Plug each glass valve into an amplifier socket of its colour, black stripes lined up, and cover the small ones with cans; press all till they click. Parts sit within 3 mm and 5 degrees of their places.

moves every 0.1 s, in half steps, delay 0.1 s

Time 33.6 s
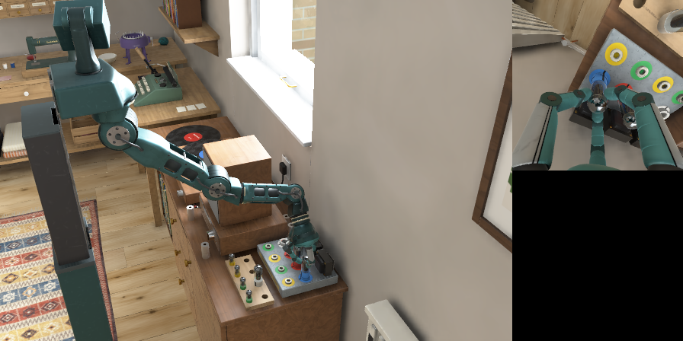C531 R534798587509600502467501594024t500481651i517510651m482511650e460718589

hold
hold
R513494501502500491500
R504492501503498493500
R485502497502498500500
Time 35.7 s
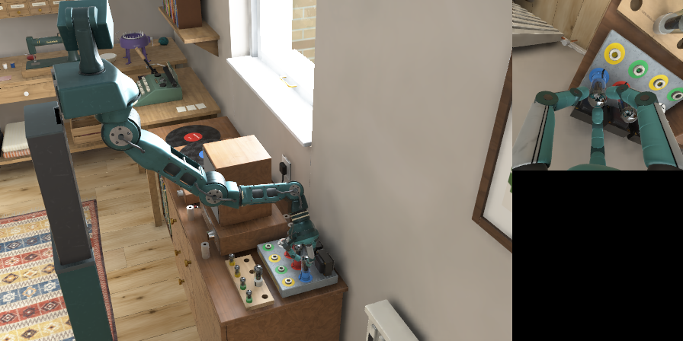C531 R533794587509600503466500594034t500475652i521512651m477513651e456724588

R489462498507518496500m499501501
R485476495513534493500t500499500
R478486495518550490500
R474490496522562489500i501501501
R467496497526572488500
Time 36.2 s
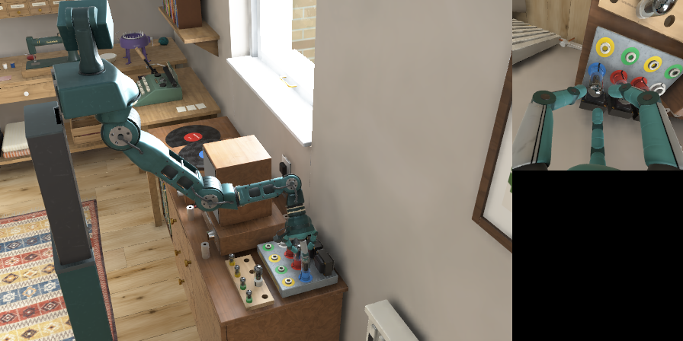C531 R531786587516598509493492599041t500471652i524514652m475515653e453727586

R462502496529580485500
R463508498531582485500
R463512500532582487500
R465518500530582489500
R466522502528582489500
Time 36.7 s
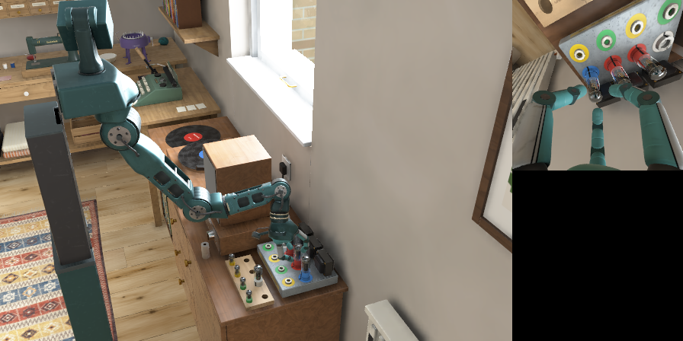C531 R523788587537591515555465576041t500471652i525515653m475515653e444734582

R466526504529584491500
R464526504529584493500
R464524504528584498500
R464522504527584502500
R464516504527584508500
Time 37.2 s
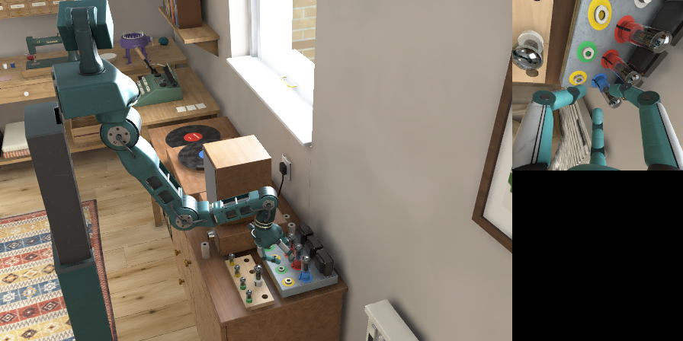C531 R515794588550586504586450510041t500471652i525515653m475515653e434740579

R462512503527584512500
R460504503526582517500
R455502500525582521500
R454496498525580527500
R454494494526578531500
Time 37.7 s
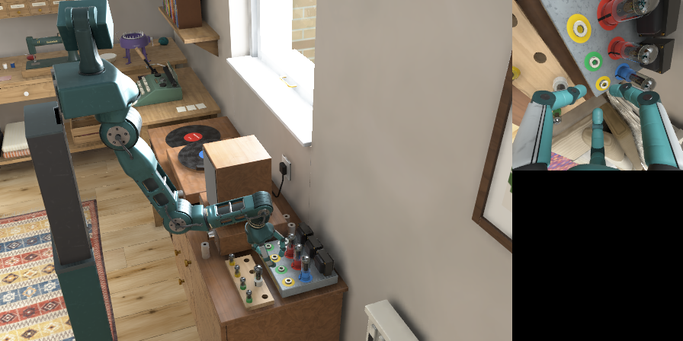C531 R505796589535593491572467439041t500471652i525515653m475515653e429743578

R455492492524572533500
R457494489522562532500
R463498490519550529500
R472504492514536524500
R483512496507520515500
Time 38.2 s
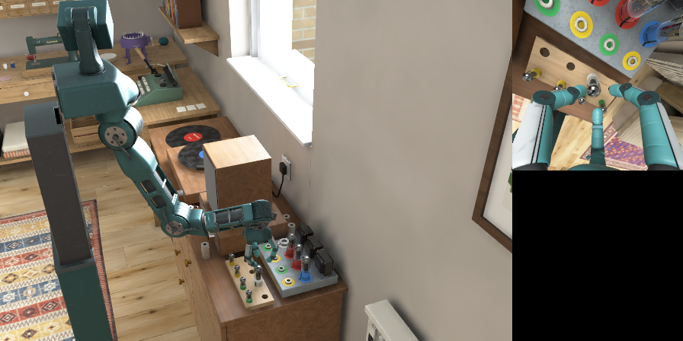C531 R494794587505600498533497406041t500471652i525515653m475515653e428743574

R491516498503510505500
hold
R496504499500500500500
hold
hold
R498512498
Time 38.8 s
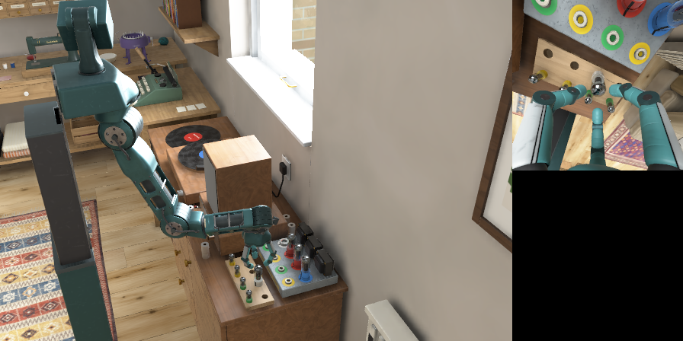C531 R492797587500600500526500404041t500471652i525515653m475515653e428743573

R500526498
R500538498
R498540498t500502500i497498500m503498500
R496534499t500504500i495497500m505497500
R496524501t500504500i495497500
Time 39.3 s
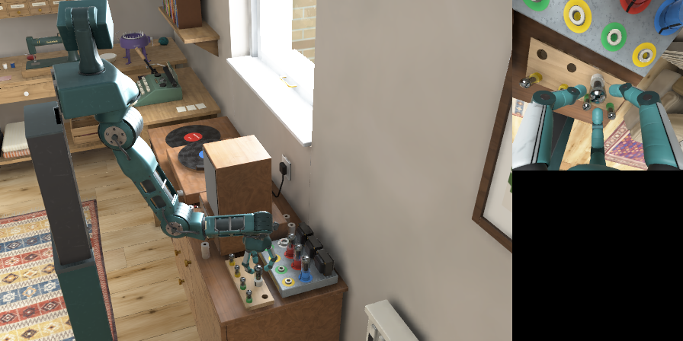C531 R493803587500600500527500404040t500472652i525514653m475514653e429743573

Rt500504501i495497500m505497500
Rt500504501i495497500m505497500
R498500498t500505500i495497500m505497500
Rt500502499i498499499m502499499
Rt500512494i484491491m515491492
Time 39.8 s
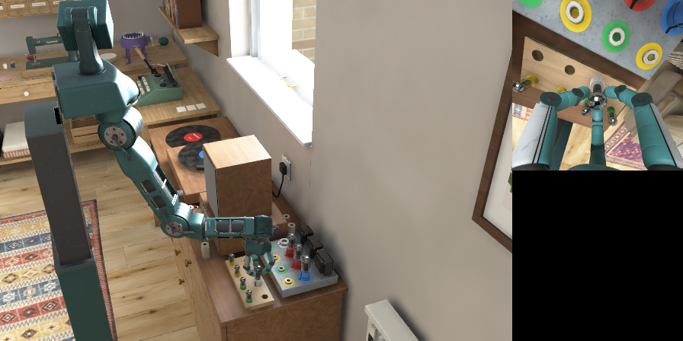C531 R493806587500600500527500404028t500477653i519511654m481511653e429743573

R498500498t500523488i472484481m528484481
R498492498t500530483i464479472m535480472
R496482499i465480473m535480473
R496474499t500528483
R498472498
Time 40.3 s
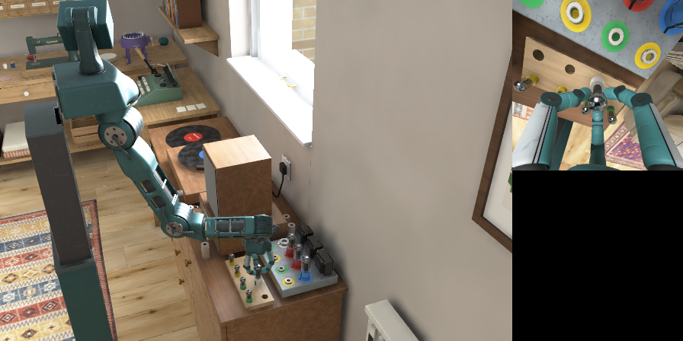C531 R492805587500600500526500404023t500480652i517510652m482510652e428743573

R498480500t500528484
hold
hold
hold
R500494508500504500500
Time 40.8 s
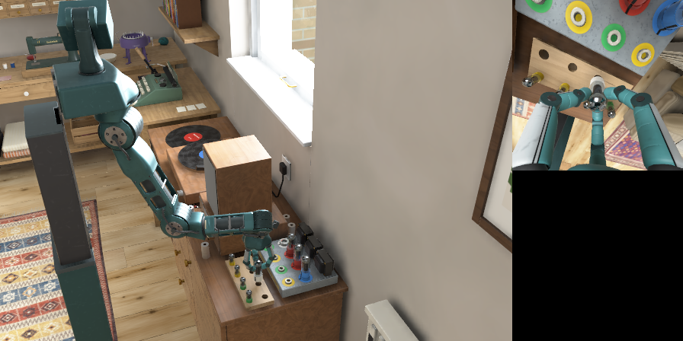C531 R493801587500600500527500404023t500480652i517510652m482510652e428743573

R504488518500508502500
R510478533498512502500
R517472547498516502500
R525464564498522502500
R530460577500528502500
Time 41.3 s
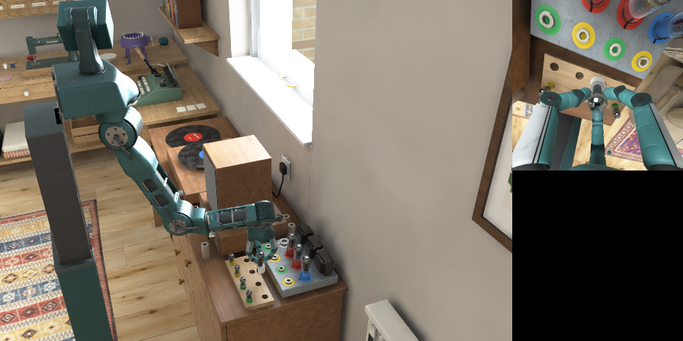C531 R496796595498600499517500401023t500480652i517510652m482510652e430742575

R537464588500532502500
R542470595500534500500
R547478596502534498500
R549484596501534496500
R546492586501532496500
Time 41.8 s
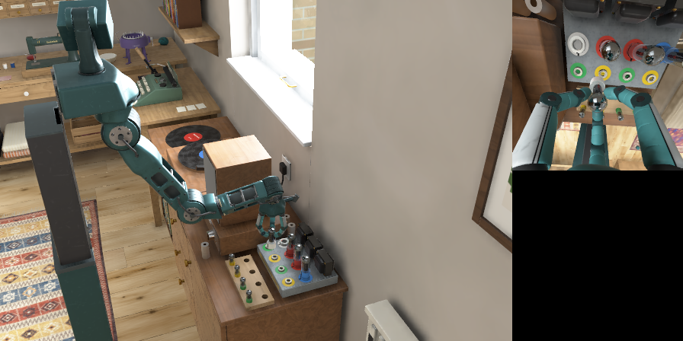C531 R507788618497600500488499401023t500480652i517510652m482510652e438738584

R544498574501528494500
R535510554501524494500
R525518535501518494500
R512524516
R501520504500504498500
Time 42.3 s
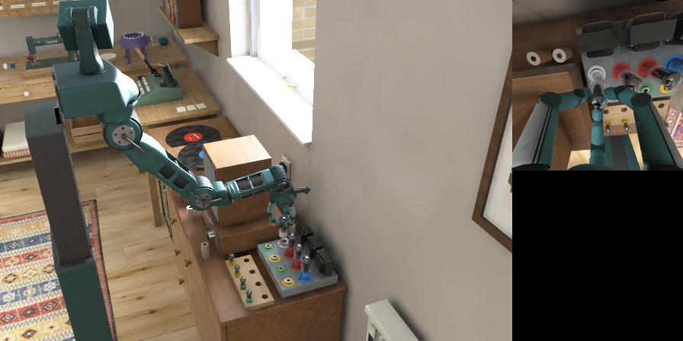C531 R517790634501600500467500405023t500480652i517510652m482510652e445731593

R495514497t500527484i465481473
Ri465481473
R495500497i465481473
Ri465481473
Ri465481473
R496502499i465482473
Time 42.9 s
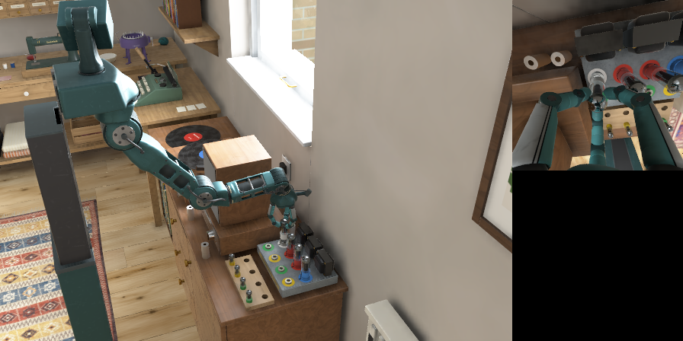C531 R517793634501600499467500406023t500480652i517510652m482510652e446731594

R496506499i465482473m535481473
R496512499i465482473m535481473
R496516499i465482473m535481473
R493522497i465482474m535481473
R493528497i465482474m535481473
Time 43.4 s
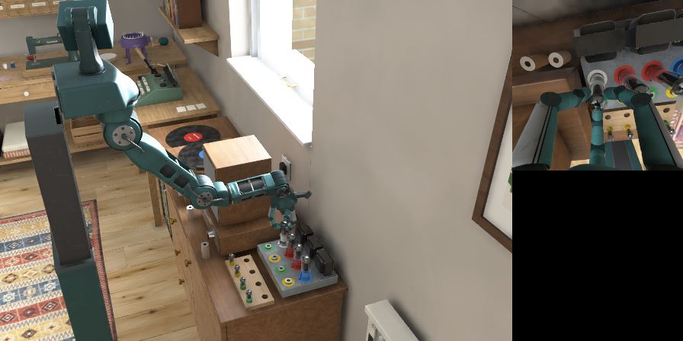C531 R517796634501600499467500406023t500480652i517510652m482510652e446731594

R493532497i465482474m535481473
R491536496i465482474m535481474
R489538496
hold
R491536498
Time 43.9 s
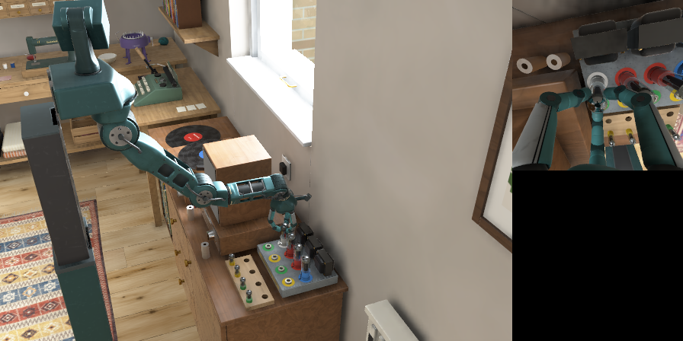C531 R517798634503600500466501406023t500480651i517510651m483510651e447729594

hold
hold
R491516498
R491498498
R491494498
R491492498
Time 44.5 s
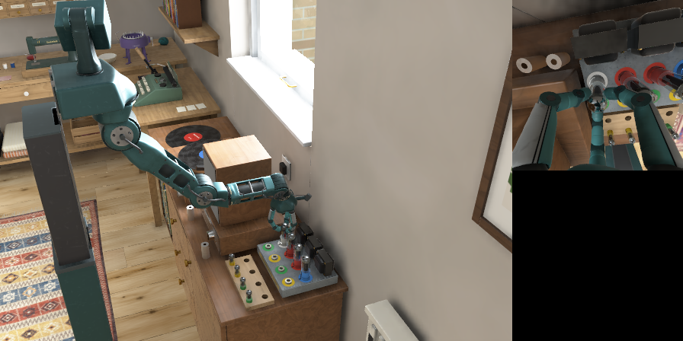C531 R517798634502600500467500406023t500480651i517510652m483510651e447730594

hold
hold
R494496499t500522489i473484482m527484483
Rt500508497i490494496m510494496
Rt500499500i500500501m500500501
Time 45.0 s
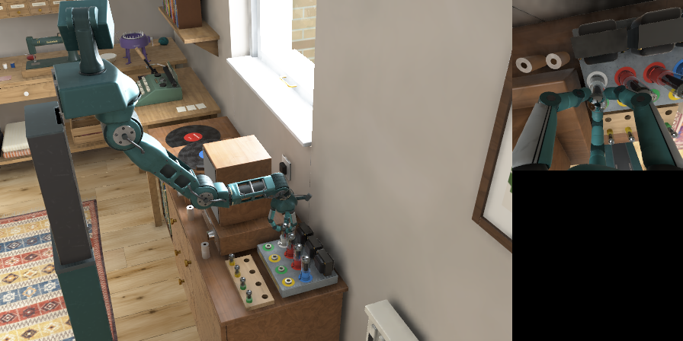C531 R517798634501600499467500406024t500480651i517510652m482510651e446730594

Rt500499500i501500500m499500500
R494488499t500499499i501501499m499501499
R494476499t500499499i501501499m499501499
R493460497t500495500i504503499m496503500
R488454494t500499500i501500499m499500500
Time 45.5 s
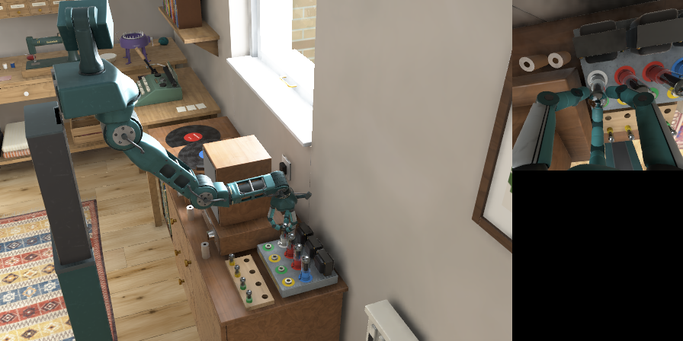C531 R517795634501600499467500406030t500477651i520512653m480511652e446731594

R474456485502498500500t500502501
R457464475504498501500t500502500i499499500
R436484455504498501500t500501501
R422506438
R411526426t500499500
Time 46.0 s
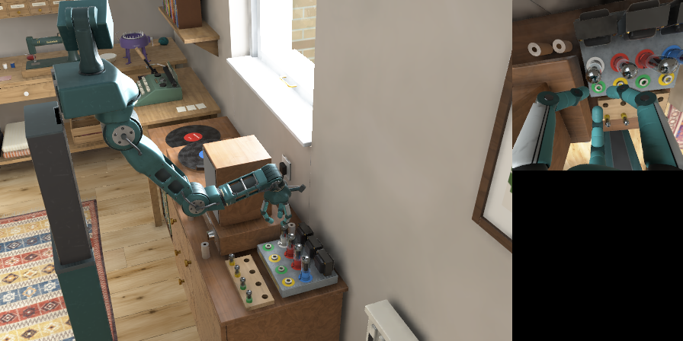C531 R510786630501600502468502405031t500476652i521512652m479512652e438737590

R410534422498500502500m500500501
R412540422
R415542423
R418544429498502502500
R426542435
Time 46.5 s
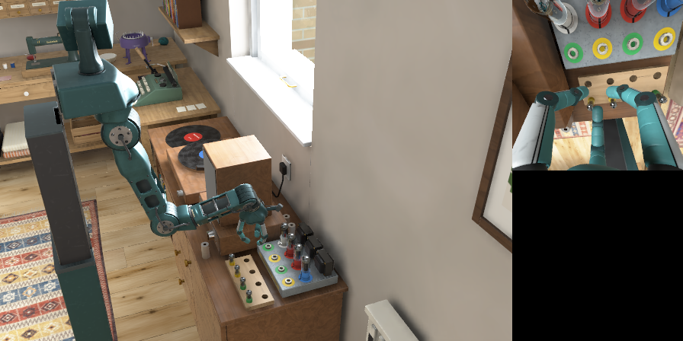C531 R488794610501600502468502405032t500475652i521512652m479512653e415747579

R439540448498502500500
R454538461
R472534478
R487528489498500500500
R495516497
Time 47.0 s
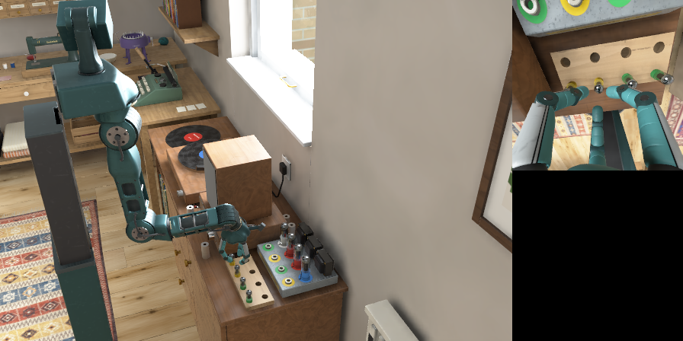C531 R474803598501600501467501406032t500475652i521512652m479512653e400749575

hold
hold
R498500498
R498502498
R498512498
R498526498
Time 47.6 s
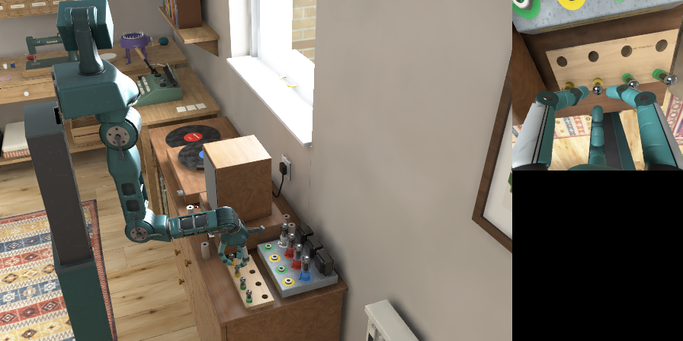C531 R474806598500600500467500406032t500475652i521512652m479512653e399749575

R498536498
R498540498t500502501i499499501m503498500
R500534498t500504501i497498501m505497500
R498524498t500505500i496498500m505497500
R498512500t500506500i495497500m505497500
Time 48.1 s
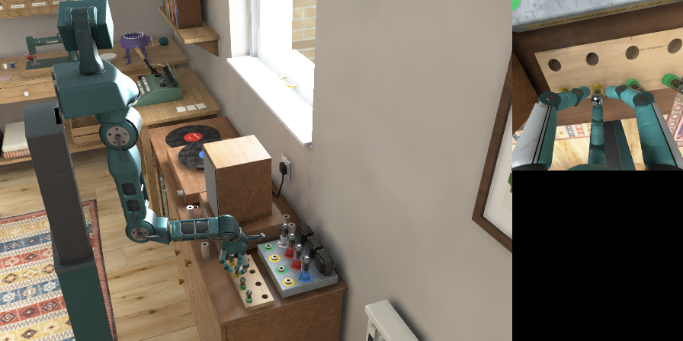C531 R474814598500600500467500406026t500478653i519511653m483510653e400749575

Rt500506500i495497500m505497500
Rt500506500i495497500m505497500
Rt500502499i499499499m502499499
R498502498t500512494i485492492m515491491
R498500498t500522487i473484481m528484479
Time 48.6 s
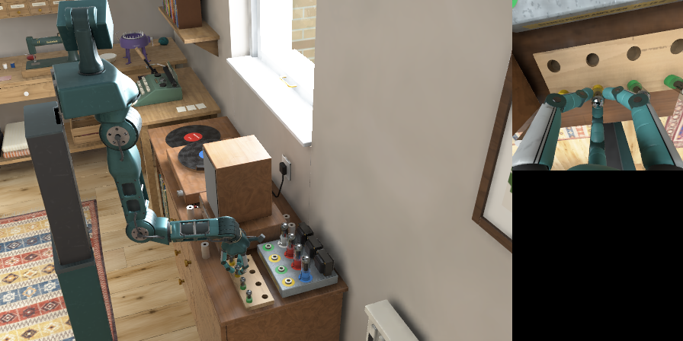C531 R474815598500600500467500406017t500483653i515509653m486508654e400749575

R498492498t500529481i465480471m535480469
R498484498m534480471
R498476498
R498474498t500527483
R498482498
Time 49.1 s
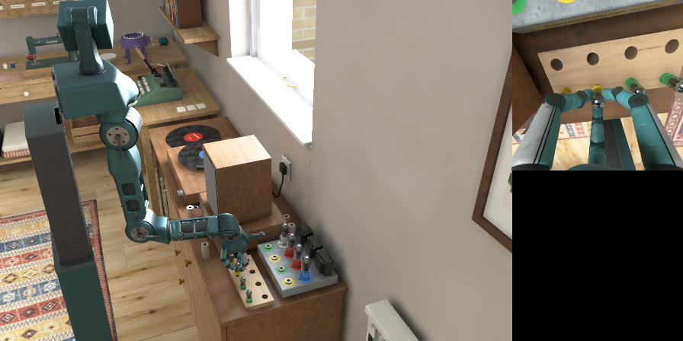C531 R474811598500600500467500406013t500485652i514508652m488507652e399749575

hold
hold
hold
R507494496500502500500
R521488491500504500500
R538482485500504498500
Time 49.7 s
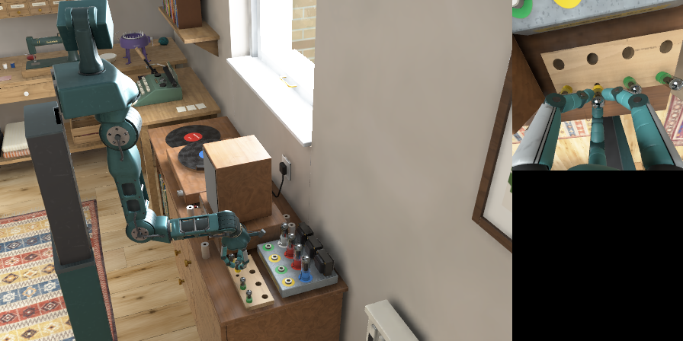C531 R475809598500600500466500406013t500485652i514508652m488507652e400749575

R553478480500506498500
R574474473500508498500
R589472467500510500500
R600472463500512498500
R602474460500512498500
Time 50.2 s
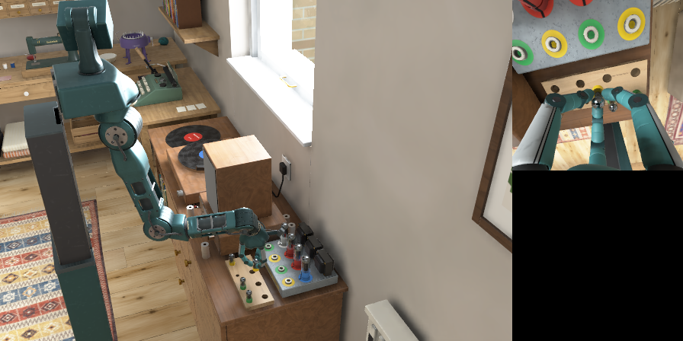C531 R493802592501600500460501409013t500485652i514508652m488507652e414747575

R598480463502512498500
R588486465502510498500
R569500472500508498500
R548514479497506497500
R524522488
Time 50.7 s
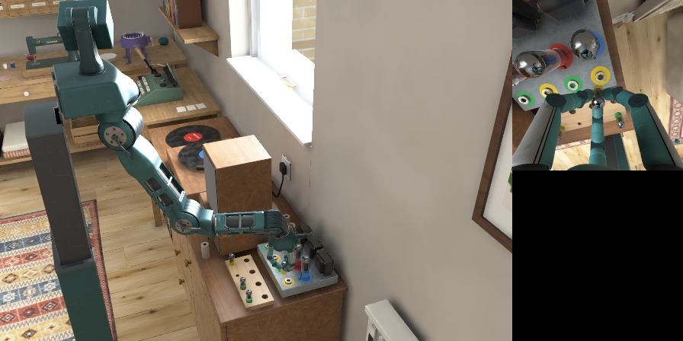C531 R516800583502600500452501413013t500485652i514508652m488507652e436739572

R505522497500502498500
R498514500
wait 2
R496500499
hold
R496504499
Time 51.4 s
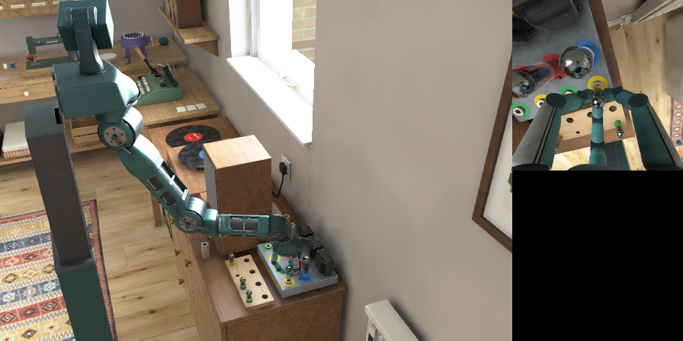C531 R518804582503600500450501413013t500485652i514508652m488507652e440737572

R496508499502500500500
R496512501
R496516499
R496520499
R496522499
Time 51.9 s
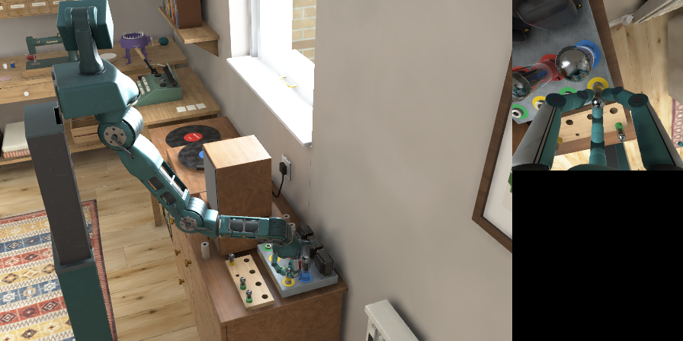C531 R518806583503600500450502413013t500485652i514508652m488507652e440737571

R496526499
R494538499i466481472m534482473
R494538499
R494536499
hold
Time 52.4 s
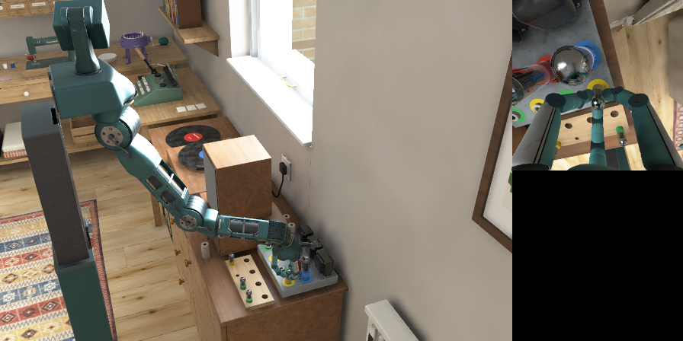C531 R518808583505600501450503413013t500486651i514508651m488507651e442736571

hold
R494518499
R494500499
R496496499
R496494499
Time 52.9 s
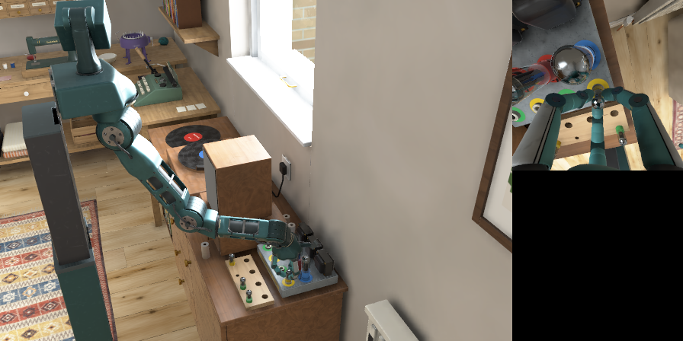C531 R518808583504600500450502413013t500485651i514508651m488507651e441737571

hold
Rt500527483i467481473m534480472
hold
hold
R496498499t500515493i481489489m519489489
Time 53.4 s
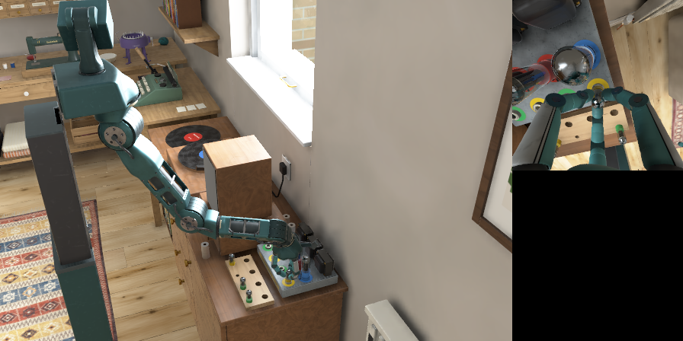C531 R518807583503600500450502413013t500485652i514508652m488507652e440737571

Rt500499500i499500500m501500500
R496500499i501500500m499500500
R496500499t500499499i501500499
R496488499t500499499i501501499m499501499
R496474499t500498499i502501499m498501499
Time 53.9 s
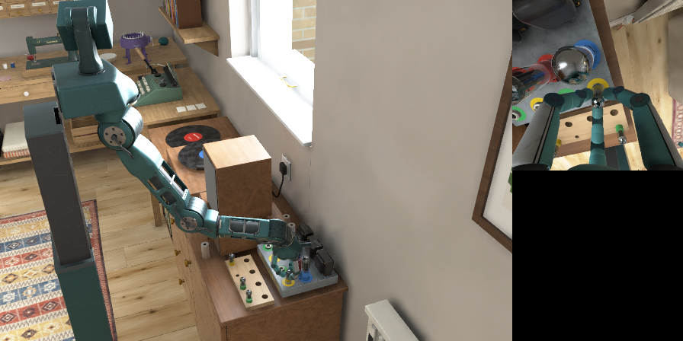C531 R518807583503600500450502413018t500483652i516509652m486508652e440737571

R494460499t500494500i505503500m493504500
R487452497502498500500i504502501
R467454489502496500500t500496501
R444466478502494502500
R416490464501494504500
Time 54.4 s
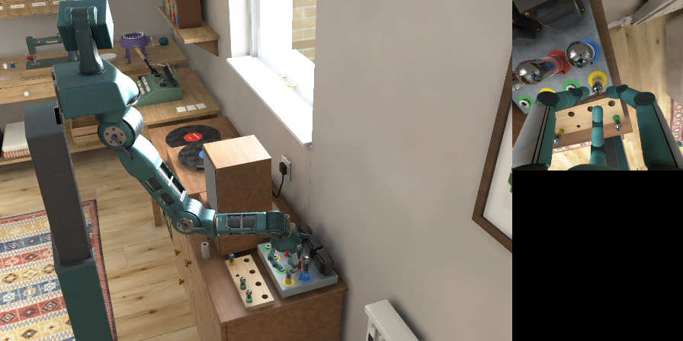C531 R516797582504600501452503412031t500476652i520512652m479512652e437739571

R401510453499494504500
R396524450499494504500
R405528452498494502500
R422530463498494502500
R440530471
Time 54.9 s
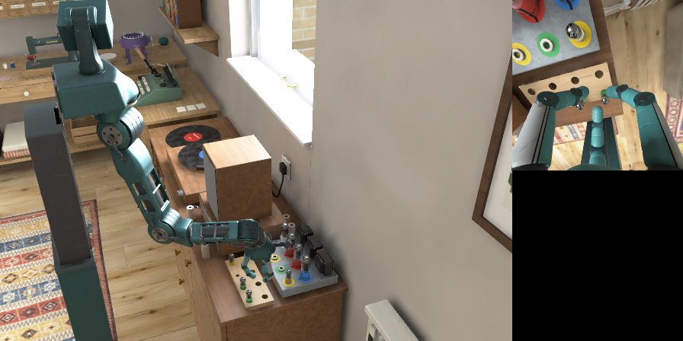C531 R493799571502600501456502410032t500476652i521512652m479512652e418746570

R465530481498498502500
R484526491
R493518497
hold
hold
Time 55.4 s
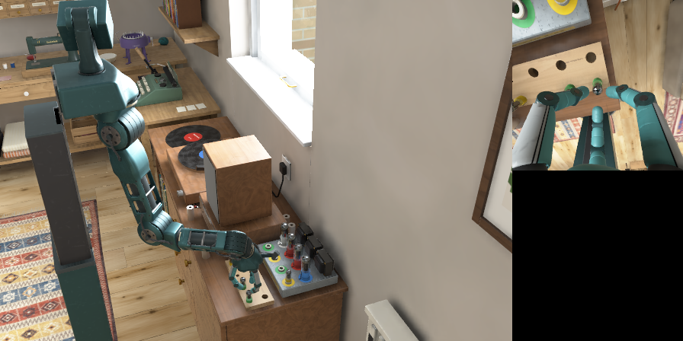C531 R485805567500600500458501409032t500476652i521512652m479512652e412748570

hold
R498512498
R498524498
R498536498
R498540500t500502500i498499500m502499500
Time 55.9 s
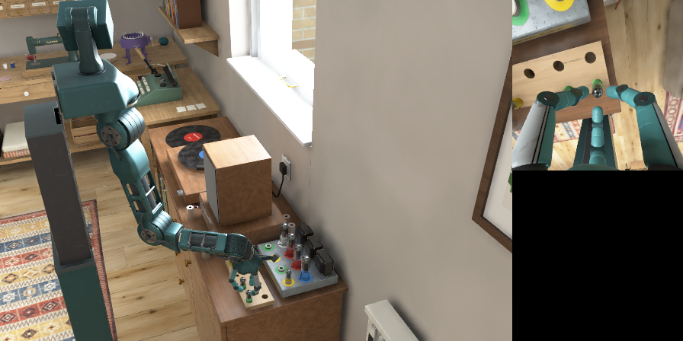C531 R485809567500600500458500409032t500476652i521512652m479512652e412748570

R498534500t500505500i496497500m504498500
R498524498
R498512498t500505500i495497500m504498500
Rt500505500i495497500m504498500
Rt500505500i495497500m504498500
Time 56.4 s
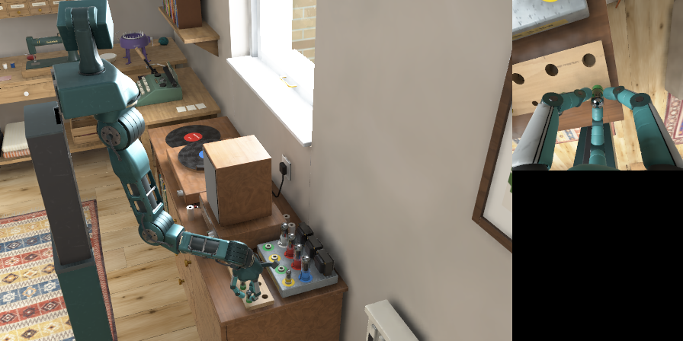C531 R485815567500600500458500409021t500482652i516509653m483510652e413747570

Rt500499500i499500500m504498500
Rt500505497i493496496m506497497
R498500498t500517491i479488486m519489488
R498492498t500522488i473484481m525486482
R498484498i474485482m524486484
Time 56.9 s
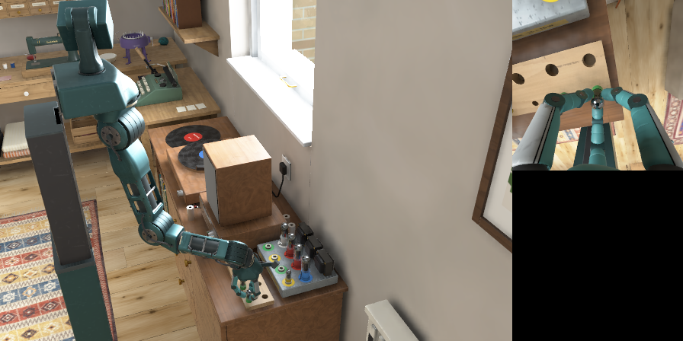C531 R485815567500600500458500409015t500484652i513508652m486508652e413747570

R498476498
R498472498
R498480498
hold
hold
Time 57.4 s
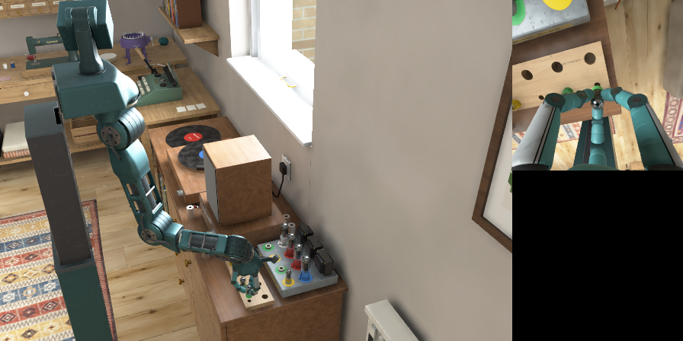C531 R485809567500600500458500409014t500485652i513508652m486508651e412747570

hold
R504496507500498500500
R511490514500494500500
R524482525500490500500
R535476535500488500500
R549472550500484500500
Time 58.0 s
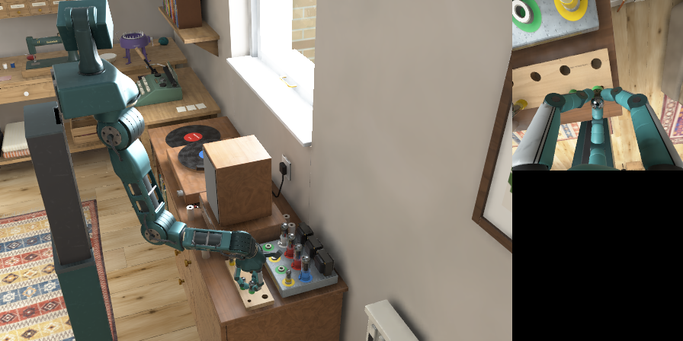C531 R489807571500600500463500407014t500485652i513508652m486508651e414747570

R557472561502480500500
R566472571502476500500
R566474575500474500500
R564478574500476498500i475485483m523486484
R554488566502480498500t500523487i472483480m526484481
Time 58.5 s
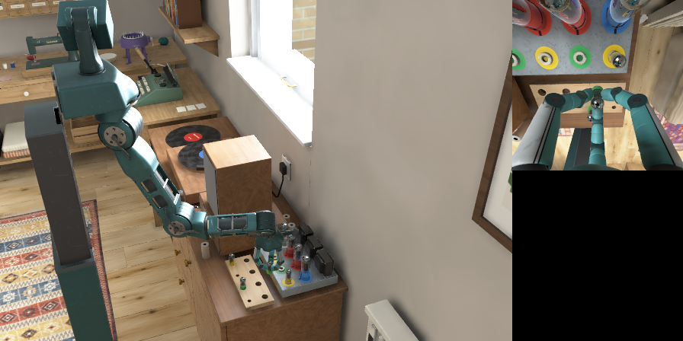C531 R504800588500600500481500402014t500485652i513508652m486508651e431742572

R541502552502484498500t500526485i470481476m529483478
R527514537500488498500t500523487i473483480m526484481
R513520520t500525485i470481476m529483478
R501520506i471482478m528483479
R494514499t500520489i476484483m523486484
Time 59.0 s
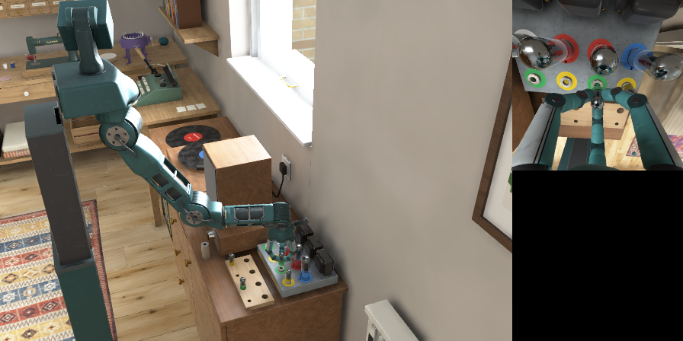C531 R513802598501600499492499400014t500485652i513507652m486508651e443735577

Ri476484483m523486484
Ri476484483m523486484
Ri476484483m523486484
R496500499i476484483m523486484
R496504499502500500500i476484483m523486484
R496508499i476484483m523486484
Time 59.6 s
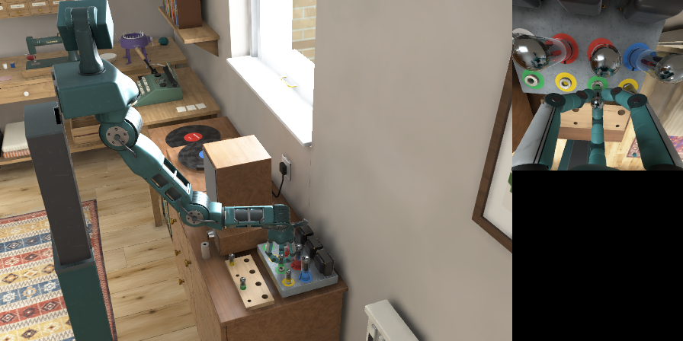C531 R513803598501600500492500400014t500485652i513508652m486508651e443735577

R496512499502500500500i476484483m523486484
R496516499i476484483m523486484
R496518499i476484483m523486484
R496520499i476484483m523486484
R494524499i476484483m523486484
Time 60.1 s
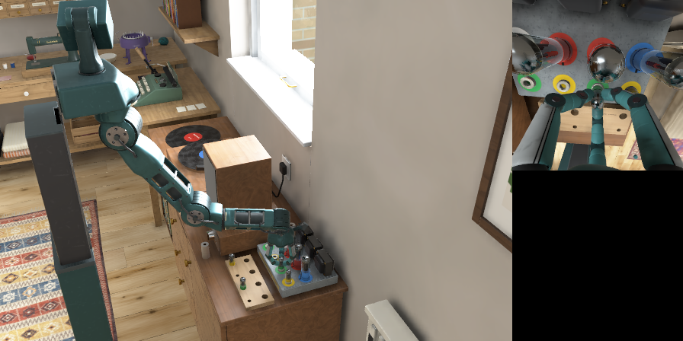C531 R513807598501600501492501400014t500485652i513508652m486508651e444735577

R491534498t500523487i473482480m526484482
R491534498t500525485i469482476m529483478
Rt500527483i466481473m532481475
hold
hold
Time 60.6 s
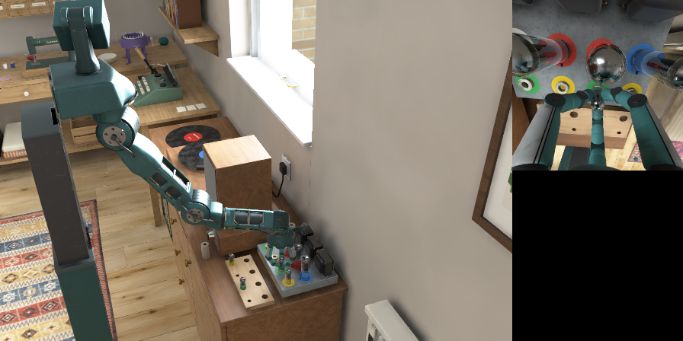C531 R513808598502600501492502400013t500485651i513507651m486508650e445734577

R492514500
R494500499
R494496499
R494494499
hold
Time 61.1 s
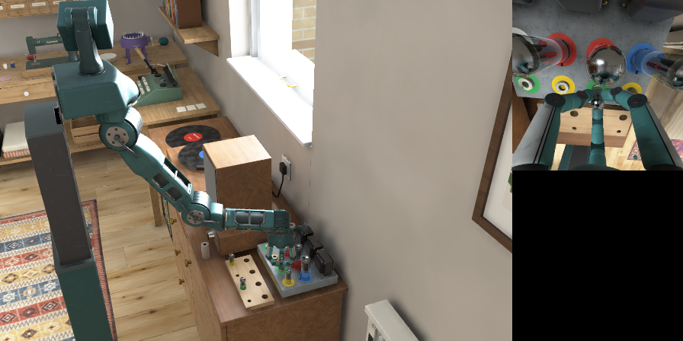C531 R513808598501600501492501400013t500485651i513507652m486508651e444735577

Rt500522487i472484479m527485481
R496494499
Rt500525485i469482475m529483477
Rt500520489i474485482m524486483
R494496499t500507497i491495496m509495496
